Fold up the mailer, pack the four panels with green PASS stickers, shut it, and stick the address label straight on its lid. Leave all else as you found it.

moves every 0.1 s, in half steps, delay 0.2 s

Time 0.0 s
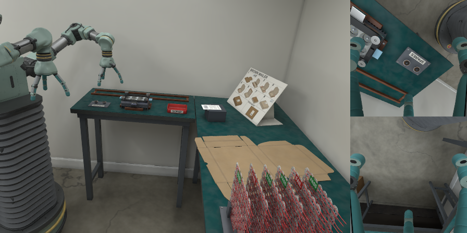C524 R363601531499600500542500591142t500418647i571541647m429541647e333558469 L406614635500600500458500409142t500582647i571459647m429459647e349550677

R498498499 L498496499
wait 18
R496492499 L496492499
R496480499e500484502 L496480499e504484499
R496462499e500466502 L496462501e503466497
R498444499e500450502 L498444500e503448497
R498436499e499442504 L496436501e503442495
R498440499e501446504 L496440499e503446495
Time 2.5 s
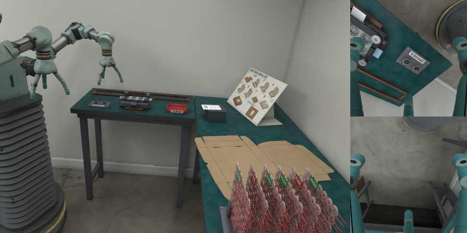C524 R363597531499600500542500591142t500418647i571541647m429541647e333553469 L406611635500600500458500409142t500582647i571459647m429459647e348545677

R496446501e501450504 L498444499e503450497
R496452501e502454501 L498450499e505454497
R496452501e502454501 L498450499e506454499
R498454499e502456500 L496454499e506454499
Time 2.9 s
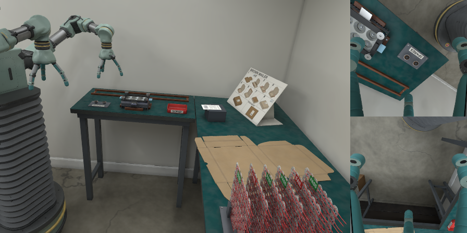C524 R363587531499600500542500591142t500418647i571541647m429541647e333544470 L405601635500600500458500409142t500582647i571459647m429459647e348536676

R498464499e506464499 L496464499e506460501
hold
hold
L498498499
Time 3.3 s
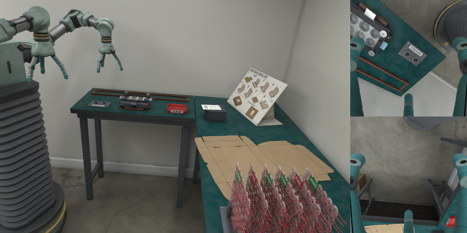C524 R363580531500600500542500591142t500418647i571541647m429541647e333537469 L405593635500600500458500409142t500582647i571459647m429459647e348528677

hold
R496494499
hold
hold
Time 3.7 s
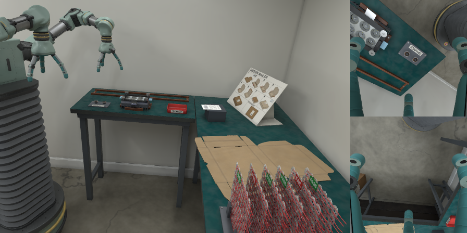C524 R363580531499600500542500591142t500418647i571541647m429541647e334537469 L406593635500600500458500409142t500582647i571459647m429459647e349529677

hold
L498494500498496499500
L498492500493492497500
L499490502487488499500
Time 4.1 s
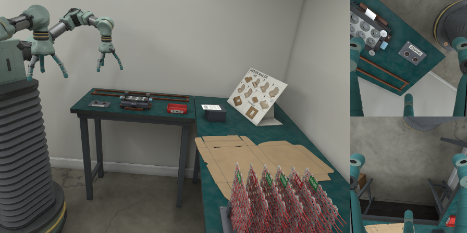C524 R363580531499600500542500591142t500418647i571541647m429541647e333537469 L406593635500600500458500409142t500582647i571459647m429459647e348529677

L499486502483486498500
L500484502479482499500e490520519
L500482500477478497500e487524522
L501480498471474499500e485528524
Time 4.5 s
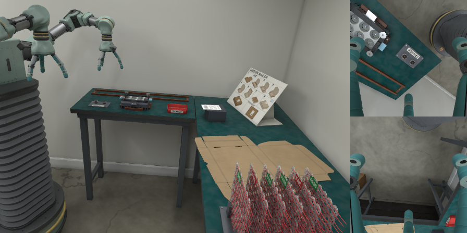C524 R363580531499600500542500591142t500418647i571541647m429541647e333537469 L406592635501600490466491406142t500582647i571459647m429459647e346532680

L503480495467472500500e486538526
L507476494461472501500e488546528
L508474492459472501500e490554527
L511468487455470502500e492560527
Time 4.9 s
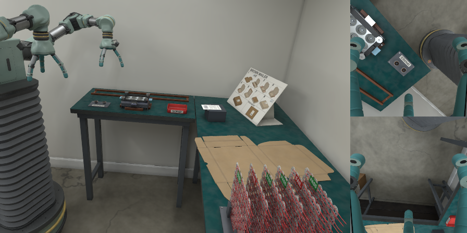C524 R363580531499600500542500591142t500418647i571541647m429541647e334537469 L407588634505596472482473405142t500582647i571459647m429459647e343538685

L512464483452470505500e495564524
L513460478446472507500e503570520
L517456475445474509500e510570514
L518450471443478511500e518574508
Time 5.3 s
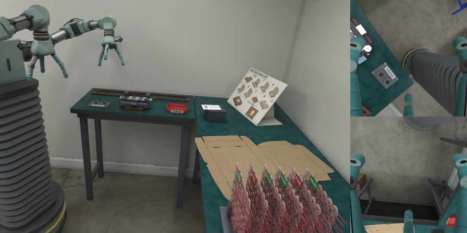C524 R363580531499600500542500591142t500418647i571541647m429541647e333537469 L410582631509584447499447415142t500582647i571459647m429459647e342549690

L521444466442482514500e523578503
L519436460438486515500e534580498
L520428456438490517500
L520418452439494519500
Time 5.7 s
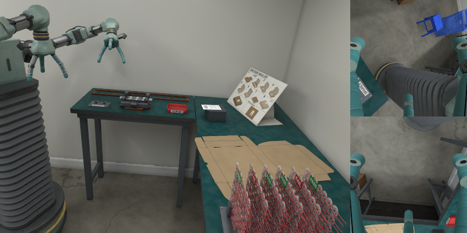C524 R363580531500600500542500591142t500418647i571541647m429541647e333537469 L414573625512561422514421440142t500582647i571459647m429459647e345562691

Re503502503 L519412448441500520500e559558470
L516404447442504522500e563552464
L511394444445510521500e572538456
L507386443447514521500e574526449
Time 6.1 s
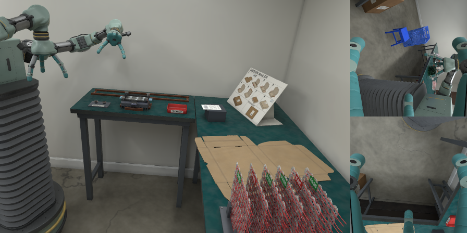C524 R363580531499600500542500591142t500418647i571541647m429541647e334537469 L418557616507530405526407472142t500582647i571459647m429459647e354572687

L503380442451518520500e577514443
L497374443456522521500e571500442
L493376444461526519500e573486435
L492382442468526514500e570476432
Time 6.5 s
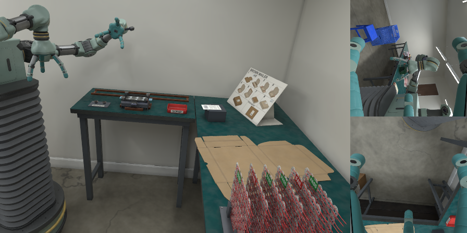C524 R363580531499600500542500591142t500418647i571541647m429541647e334537469 L419536606495501400537407497142t500582647i571459647m429459647e366575678

Re502500501 L493394438476526510500e567468427
L493402434483524506500e561458426
L487406429487524505500e556450425
L481406428488524503500e550444424
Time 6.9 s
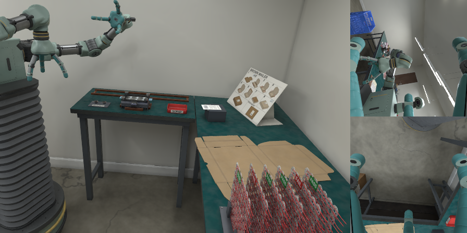C524 R363580531500600500542500591142t500418647i571541647m429541647e334537469 L418517595479484404544411505142t500582647i571459647m429459647e377570666

L475408428492524502500e540438427
L472412433494520499500e535434430
L466416436498518499500e522438437
L464422443498516499500e517440442
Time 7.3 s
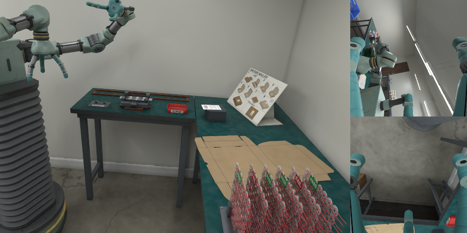C524 R363580531499600500542500591142t500418647i571541647m429541647e334537469 L415501583466479409546411503142t500582647i571459647m429459647e384559653

L463428447500514498500e512444446
L465436455500512498500e507446453
L466444461501510498500e502452458
L469454466501508498500e498460467
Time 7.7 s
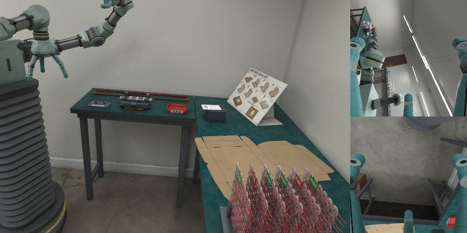C524 R363580531499600500542500591142t500418647i571541647m429541647e334537470 L409488574457479412545411499142t500582647i571459647m429459647e386549644

L473462473
L479472480500504500500
L485482487500502500500
L490490492
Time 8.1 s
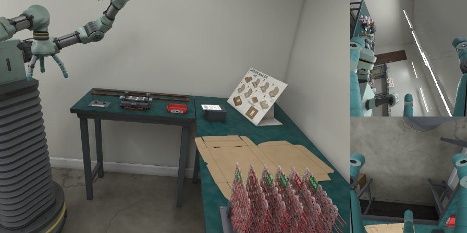C524 R363580531499600500542500591142t500418647i571541647m429541647e334537470 L405481569453480414544410497142t500582647i571459647m429459647e386542640

hold
hold
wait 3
L491496498
hold
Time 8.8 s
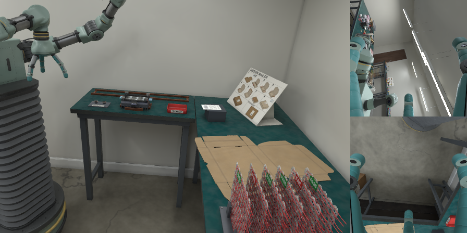C524 R363580531499600500542500591142t500418647i571541647m429541647e334537470 L404480568453480414544410497142t500582647i571459647m429459647e386542639

L489496498
hold
hold
hold
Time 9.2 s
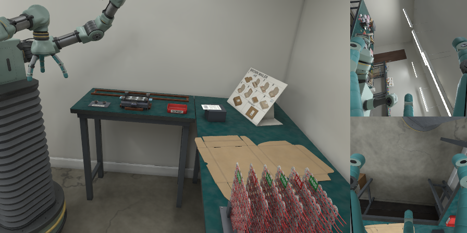C524 R363580531499600500542500591142t500418647i571541647m429541647e334537470 L403480568453480414544410497142t500582647i571459647m429459647e386542640

hold
L496502493503500497500
L496516482509498494500
L494542465520494487500
L496572448530490480500e503506493
L497600437541486472500e506508490
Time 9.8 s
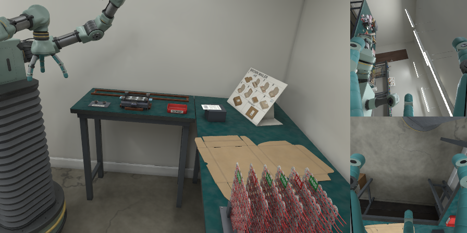C524 R363580531499600500542500591142t500418647i571541647m429541647e334537470 L403483566453485413542409493142t500582647i571459647m429459647e386541639

L503622434547486466500e509510486
L508636437552484461500e509510488
L514642445554484458500e509508488
L518636457553484457500e507508488
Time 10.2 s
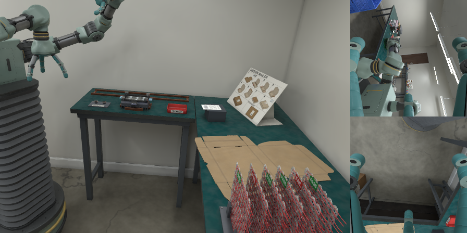C524 R363580531499600500542500591142t500418647i571541647m429541647e334537470 L404504555461517410526408472142t500582647i571459647m429459647e387543638

L520622471548488460500e505506488
L518598481541490466500e505504488
L516574490533492474500e505506488
L509546494523494482500
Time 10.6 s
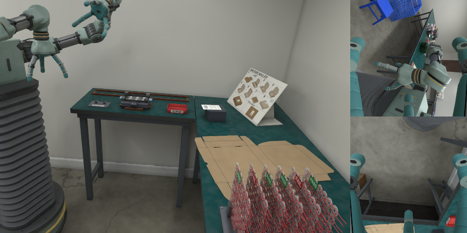C524 R363580531499600500542500591142t500418647i571541647m429541647e334537470 L409528549476550417507416447142t500582647i571459647m429459647e388545637

L503522497
hold
L496498499500500498500
L496496499
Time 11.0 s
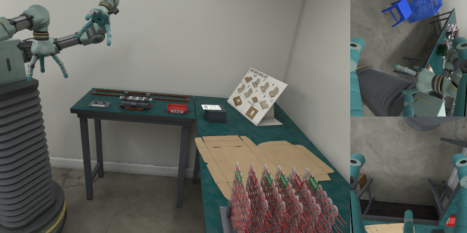C524 R363580531499600500542500591142t500418647i571541647m429541647e334537470 L411534549483560422502421439142t500582647i571459647m429459647e388545636

hold
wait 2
L497502497502500500500
L500534490508500500500
L507602478523500501500
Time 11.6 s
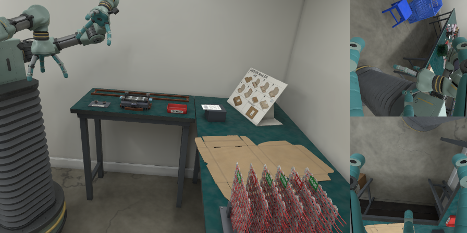C524 R363580531499600500542500591142t500418647i571541647m429541647e334537470 L411534549483560421502421439142t500582647i571459647m429459647e388545637

L509690469541500501500
L499770471558504501500
L476818487566512501500e522590487
L445830509566520503500e518594488
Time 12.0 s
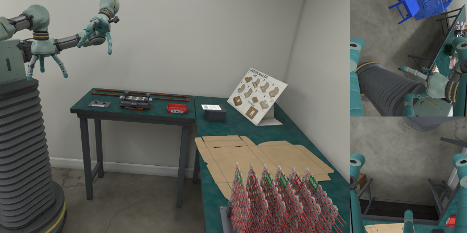C524 R363580531500600500542500591142t500418647i571541647m429541647e334537470 L412556545483571432502431428142t500582647i571459647m429459647e391553635

L423798531559524505500e511586493
L415738541545524506500e508574490
L432654535530518505500
L458576520
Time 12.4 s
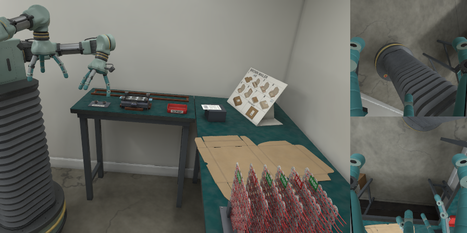C524 R363580531499600500542500591142t500418647i571541647m429541647e334537470 L403612548476591466493463407142t500582647i571459647m429459647e393569634

L483524506506504501500
hold
hold
hold
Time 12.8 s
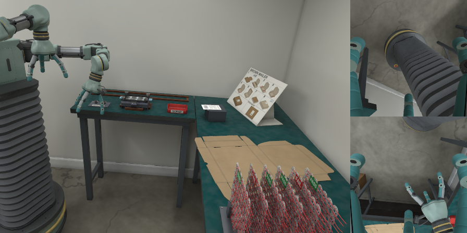C524 R363580531500600500542500591142t500418647i571541647m429541647e334537470 L397627552472593476488472405142t500582647i571459647m429459647e393572634

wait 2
L498494499
hold
L500494500
L498496500
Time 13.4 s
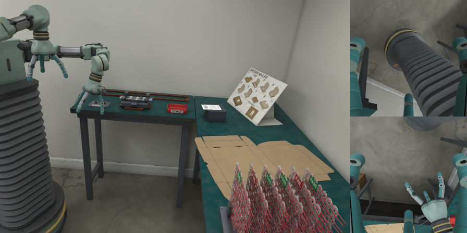C524 R363580531499600500542500591142t500418647i571541647m429541647e334537470 L397627552472593476488472405142t500582647i571459647m429459647e393572634

hold
hold
hold
R505502488500496498500t500507500i494497500m506497500 L502496491501488498500t500493500i494503500m506503500
R517508477499490494500t500512500i490494500m510494500 L507496486505478497500t500488500i489506500m511506500
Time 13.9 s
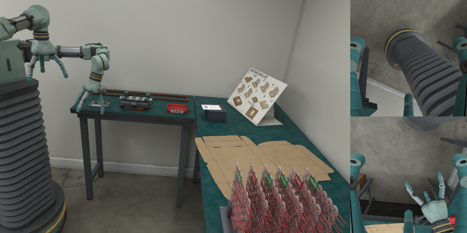C524 R363580531499600500542500591142t500418647i571541647m429541647e334537470 L397627552472593476488472405142t500582647i571459647m429459647e393572634

R526512469496488493500t500511500i490494500m510494500 L509494479507470496500t500489500i490506500m510506500
R527514467496486493500t500509499i491495499m509495499 L511494479509468496500t500491500i491506500m509506500
R527514465496486493500t500506500i497498500m503498500 L513494478509464496500t500494500i491506500m509506500
R530514462496484493500t500505500i497498500m503498500 L515494478507460496500t500495500i490506500m510506500
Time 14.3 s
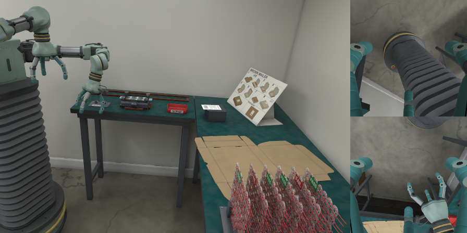C524 R367582527503600498536500593121t500431647i559534647m441534647e333537468 L399626549477594476502476403121t500569647i559466647m441466647e394571632

R535518459496482491500t500498501i495497501m505497501 L517494477507458496500t500495500i490505500m510505500
R539518456494480491500t500510502i478487500m522487500 L519492477507458494500t500493500i490505500m510505500
R540520453494480491500t500502500i498499500m501499500 L520492479507456494500t500492500i490505500m510505500
R540520453494480491500t500509500i491495500m509495500 L522492478505456495500t500492500i490506499m510506499
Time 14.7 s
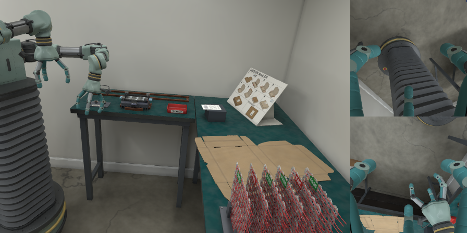C524 R374585520508600497526501597105t500435648i551529648m449529648e331539464 L403626546485596476525480405098t500562647i547473647m453473647e395571628

R540520453493480489500t500497498i510506499m490506499 L522492478503456495500t500492500i496503500m504503500
R540520453491478490500t500497499 L522492480503456495500t500492500i496503499m504503499
R540520453491478490500 L522492480503456495500t500491500
R539520456492478492500 L523492482501456496500t500501500i498501500m502501500
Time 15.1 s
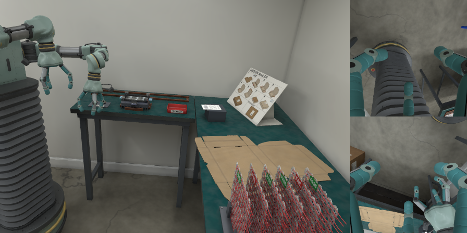C524 R382589512514599494514504599104t500439647i551530647m449530647e330540461 L407625542495597476549482415079t500551647i539477646m461477646e395570625

R539520456492480492500 L523492482501456494500t500492499i487507497m513507497
R539520456492480492500 L523492484499456494500t500496499i499500499m501500499
R539520456491480490500 L523490484499456494500t500492499i493504498m507504498
R539520456491480490500 L525490486497456495500t500499499i506497501m494497501
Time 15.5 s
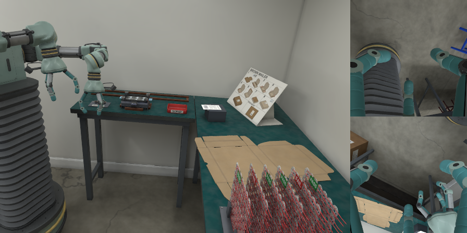C524 R389593504519598491501509600110t500437647i555531647m445531647e329542459 L412624539504597476570480431061t500544646i531482645m469482645e396570622

R537520456489480490500 L524488488497456495500
R536522454490480492500 L524488490495456495500
R537522456490480492500 L522488491495458495500
R537522456490480492500 L525490492493458496500
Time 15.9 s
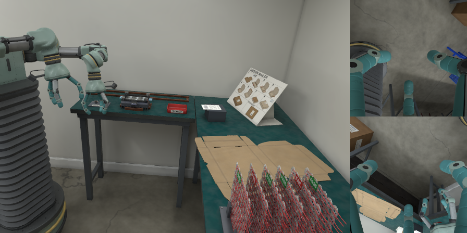C524 R397597496526596488489515598110t500437647i555531647m445531647e328545456 L417623537513596477585477452068t500543645i536479645m464479645e396570620

R535520459488480493500 L525490492493458496500
R535520457488480493500 L525488494490456494500
R533522457488480493500 L523486494490458494500
R535522457488482493500 L522486497488458495500
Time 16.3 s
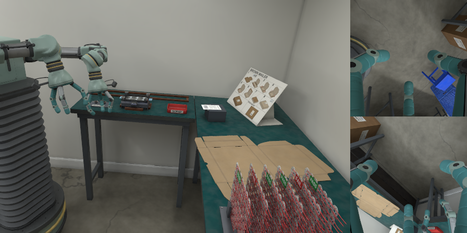C524 R404601488531594485478522595110t500437647i555531647m445531647e328548455 L422621535522595477594473477069t500543645i537479646m463479646e396570618

R535522457488482493500 L522486497488458495500
R535522457488482493500 L522488497488458495500
R533522457488480493500 L520488499486458495500
R531522458488480493500 L520488499486458495500
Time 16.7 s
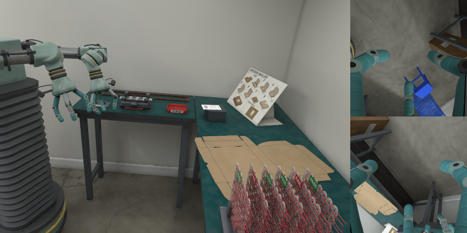C524 R410606480537591483468530590110t500437647i555531647m445531647e328552454 L427619535531592477595469504069t500543645i537479646m463479646e396571617

R530522462488482493500 L518486500485460495500
R527520465488484493500 L518486500484462493500
R525518467488486495500 L515486503485464495500
R522516470491488496500 L513488503486466495500
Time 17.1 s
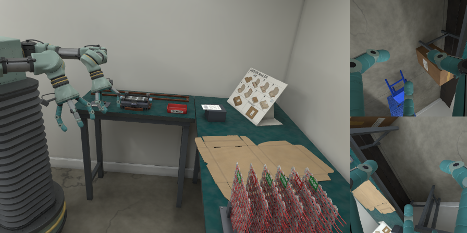C524 R416610473542588481460538584110t500437647i555531647m445531647e328556452 L431617534539589477590468530069t500543645i537479646m463479646e396572617

R521516475491488496500 L511488504486468495500
R517512477491490496500 L511490502486472495500
R510508483493492496500 L507492503489480496500
R504502491
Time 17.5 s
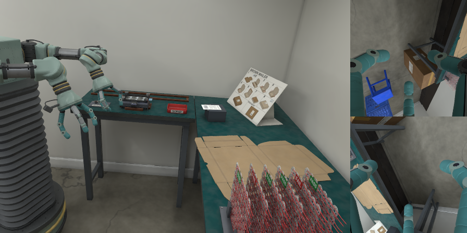C524 R421613468546586479455543578110t500437647i555531647m445531647e329559452 L434616535546586478581470550069t500543645i537479646m463479646e396573617

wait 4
R496496501 L498498500
R494494501
hold
hold
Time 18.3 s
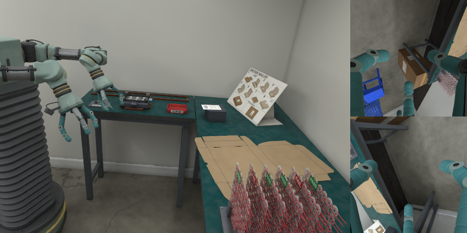C524 R422614467547585478454545576110t500437647i555531647m445531647e329559452 L435615535547585478579470554069t500543645i537479646m463479646e396574617

hold
hold
B501500500
B504500501
B508499503
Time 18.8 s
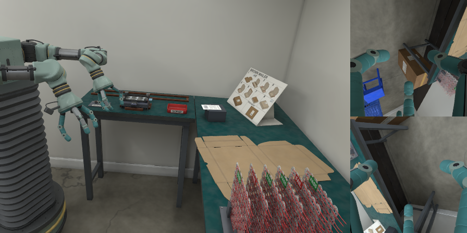C524 R421613467547585478454545576110t500437647i555531647m445531647e328559452 L435615535547585478579470554069t500543645i537479646m463479646e396574617

B512499504
B516499505
B520499506
B523499507
